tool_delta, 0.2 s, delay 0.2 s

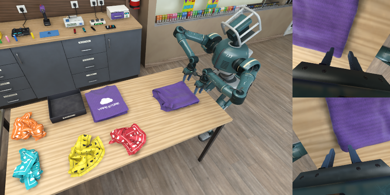R 423 1020 1238, -10 99 -4, -90 -10 -42, 42. L 496 1019 1075, -11 99 -5, 90 12 42, 45. Base. Camera 1102, 4 72 70, 100 -6 0

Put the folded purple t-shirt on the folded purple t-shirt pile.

R500494541496500500500 L501507542503500500500 B500500500
